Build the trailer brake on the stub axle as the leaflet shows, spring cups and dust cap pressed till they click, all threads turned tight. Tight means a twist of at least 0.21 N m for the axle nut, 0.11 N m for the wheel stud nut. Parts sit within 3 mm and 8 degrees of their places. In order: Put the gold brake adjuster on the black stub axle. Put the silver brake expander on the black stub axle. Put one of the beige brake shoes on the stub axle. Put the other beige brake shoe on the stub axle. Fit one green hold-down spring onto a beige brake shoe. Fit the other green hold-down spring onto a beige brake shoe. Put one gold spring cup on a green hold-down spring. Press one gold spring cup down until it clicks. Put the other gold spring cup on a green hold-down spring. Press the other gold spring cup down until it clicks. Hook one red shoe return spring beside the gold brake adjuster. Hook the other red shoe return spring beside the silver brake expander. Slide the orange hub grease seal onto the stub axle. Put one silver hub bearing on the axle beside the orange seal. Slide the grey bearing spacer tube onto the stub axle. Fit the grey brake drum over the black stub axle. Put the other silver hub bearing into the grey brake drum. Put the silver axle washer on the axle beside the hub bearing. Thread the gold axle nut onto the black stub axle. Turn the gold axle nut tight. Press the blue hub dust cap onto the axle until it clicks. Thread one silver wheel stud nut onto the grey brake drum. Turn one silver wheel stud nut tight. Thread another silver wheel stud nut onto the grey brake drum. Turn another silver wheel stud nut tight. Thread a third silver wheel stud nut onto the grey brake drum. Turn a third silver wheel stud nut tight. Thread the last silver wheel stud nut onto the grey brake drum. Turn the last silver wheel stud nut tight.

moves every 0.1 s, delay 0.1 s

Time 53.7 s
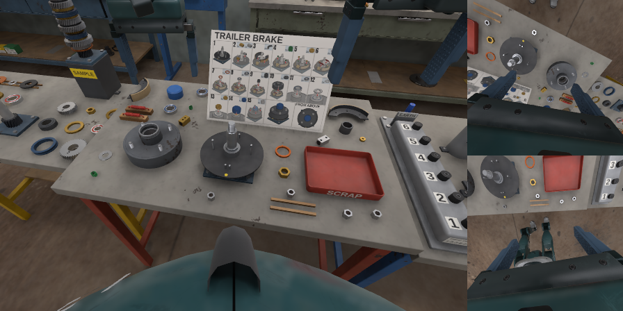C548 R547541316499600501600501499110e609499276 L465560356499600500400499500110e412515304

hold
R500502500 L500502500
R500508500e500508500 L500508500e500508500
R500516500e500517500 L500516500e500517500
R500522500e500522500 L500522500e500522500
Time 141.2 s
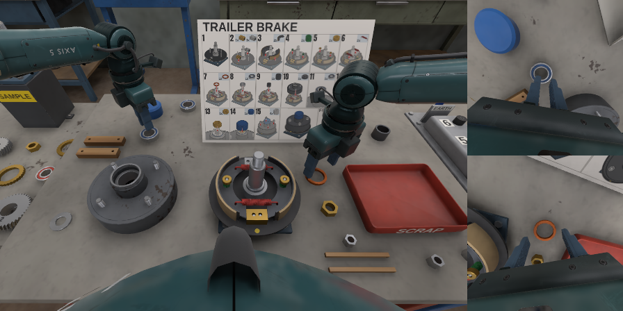C548 R550607332500600500587500549065e608527292 L439605368500600499570499428018e405532304

L495507503
hold
L501501500
hold
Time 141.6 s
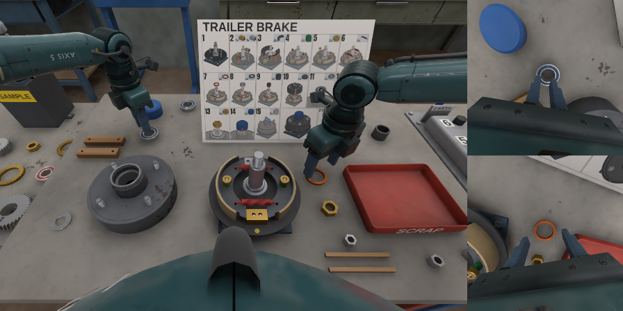C548 R550607332500600500587500549065e608527292 L437607370500600500570500429018e405534304

hold
hold
R500504500
R499508500
R499513500
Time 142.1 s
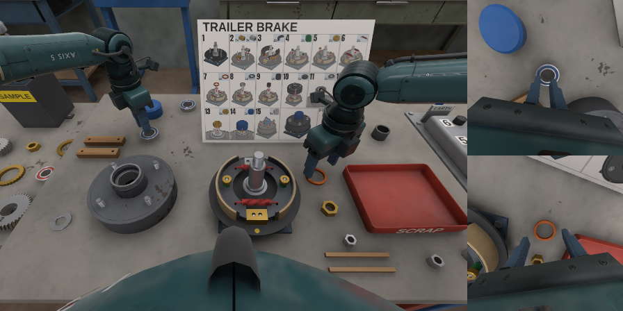C548 R550607332500600500587500549065e608527292 L437607370500600500570500429018e405534304

R500516500
R500513500
R500508500
hold
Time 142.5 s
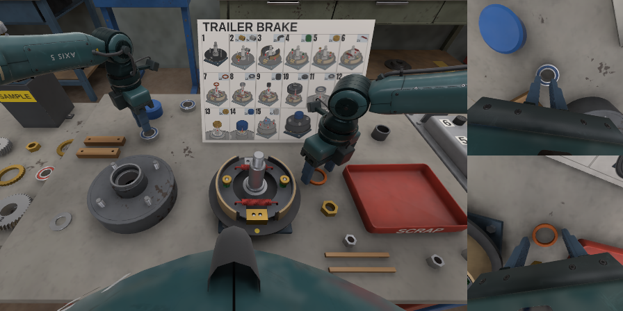C548 R550613332500600500587500549065e607530293 L437607370500600500570500429018e405534304

hold
hold
R500500500500500500482
hold
hold
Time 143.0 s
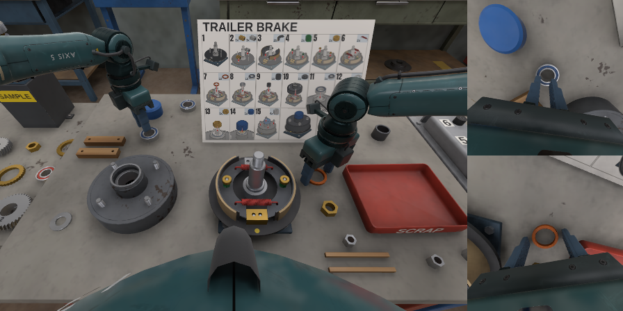C548 R550614332500600500587500549063e607531293 L437607370500600500570500429018e405534304

hold
hold
hold
R499498500
R499493500
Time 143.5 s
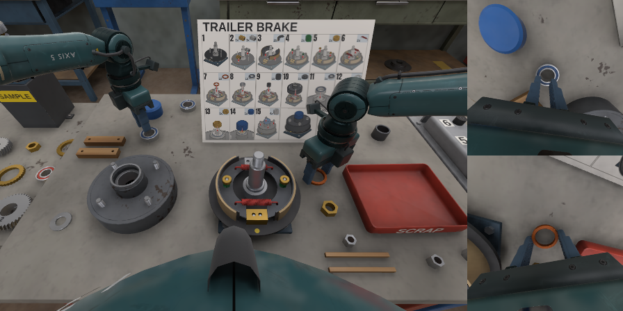C548 R550614332500600500587500549050e607531293 L437607370500600500570500429018e405534304

R499483500500499500500
R498473499500498500500e503486495
R494463497500497500500e500481496
R488455495500496500500e497478497
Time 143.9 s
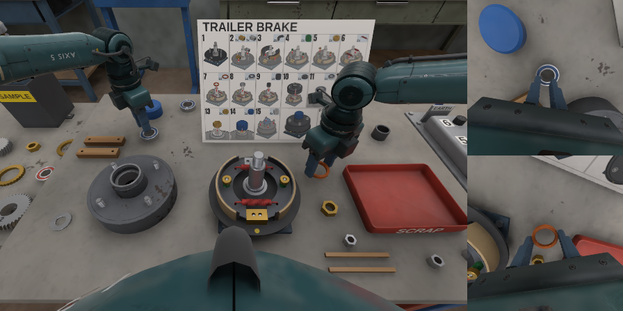C548 R549602331500600500586500551050e608525292 L437607370500600500570500429018e405534304

R480452492499494500500e493478500
R472452488499493500500e487477503
R465456485500492500500e480477507
R460461483500492500500e476478509
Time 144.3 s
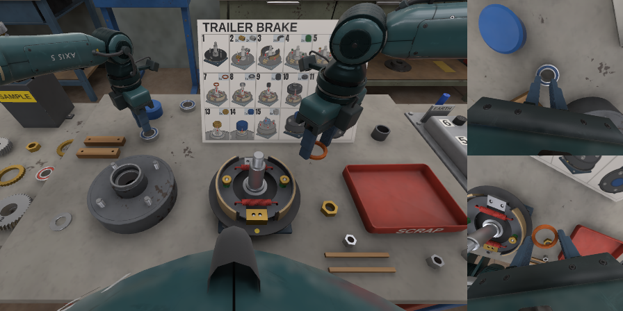C548 R539584327500600500581500559050e605517292 L437607370500600500570500429018e405534304

R458468482499492500500e472480511
R459474483499493500500
R462479484500495500500
R467486486500497501500
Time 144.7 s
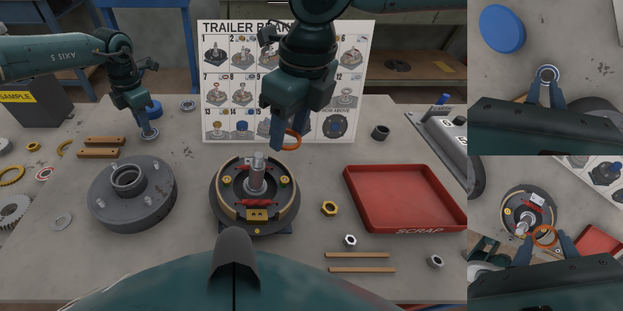C548 R521570320501600500574500568050e593509297 L437607370500600500570500429018e405534304

R475495489500497501500
R482504493
R490509496
R496509499
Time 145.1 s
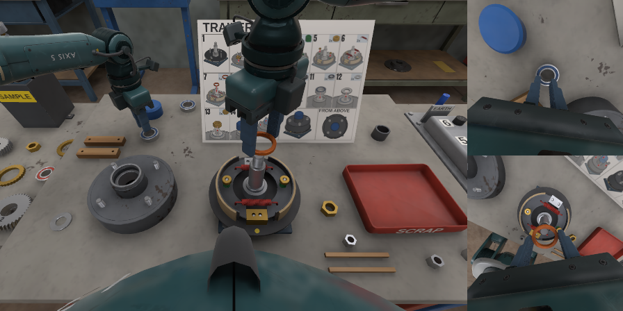C548 R511569316500600500571500570050e584506300 L437607370500600500570500429018e405534304

R499507500
hold
hold
hold
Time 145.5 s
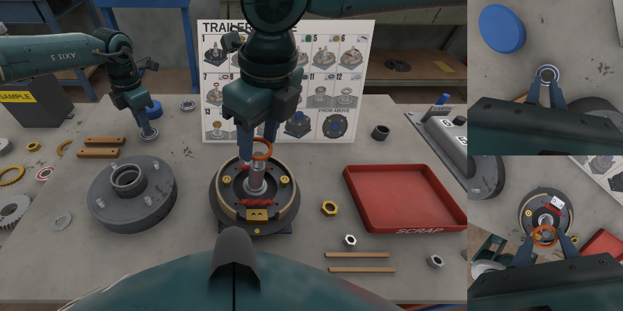C548 R510572316500600500571500570050e583507301 L437607370500600500570500429018e405534304

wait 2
L500500500500500500540
L500500500500500500540
L500500500500500500540
L500500500500500500536
hold
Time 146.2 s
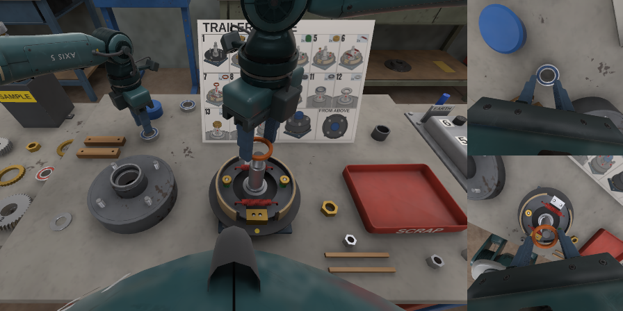C548 R510572316500600500571500570050e583507301 L437607370500600500570500429039e405534304

hold
hold
hold
R501501500 L500501500
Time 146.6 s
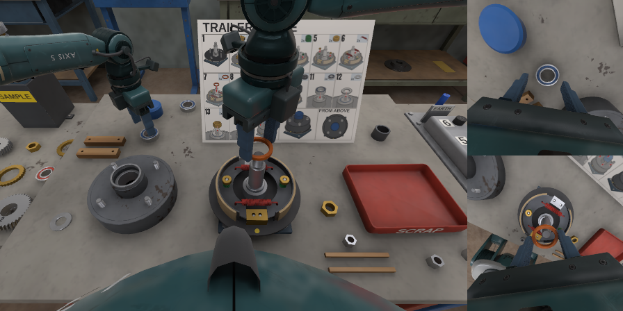C548 R510572316500600500571500570050e583507301 L437607370500600500570500429066e405534304

R502501499 L502503500
R502501499500500499500e500496498 L503507500
R501501500 L503511500
R500503500 L502513500
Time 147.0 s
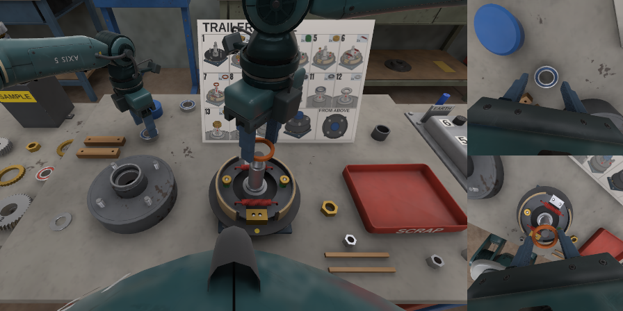C548 R511572315501600500571499570050e583507301 L438609370500600500570500429066e406535305

R500505500 L502512501
R500507500 L501509500
R500510500 L500506500
R500513500 L500503500
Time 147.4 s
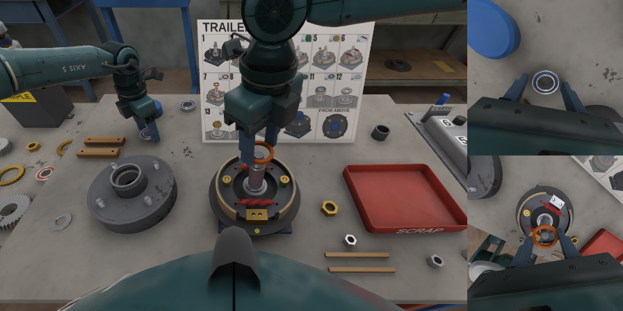C548 R511574315501600500572500570050e583507301 L439614370500600500570500429066e407537305

R500515500
R500517500
R501519500 L500500500
R500519500
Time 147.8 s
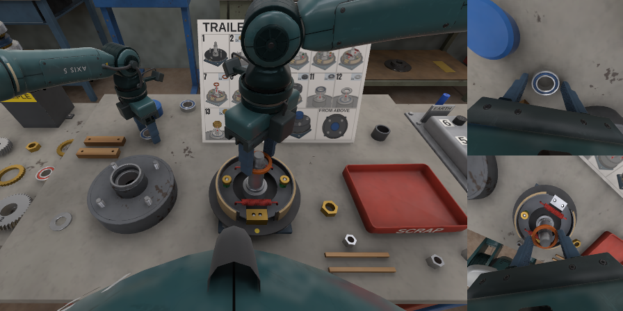C548 R511583315501600500571500570050e582511303 L439614370500600500570500429066e407538305

R500519500
R500518500501500500500
R500517500e497505503
R500516500e498503502
